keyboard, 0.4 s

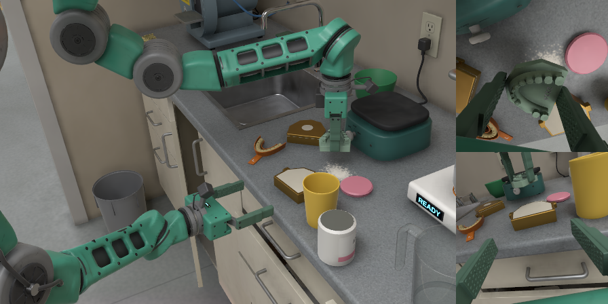R -7 677 870, 85 11 52, 53 0 -85, 104. L 197 631 1011, 1 100 0, -17 0 -99, 67. Base. Camera 709, -5 54 84, 100 9 0

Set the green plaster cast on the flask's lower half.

L> a27 r3 s22 e17 x6
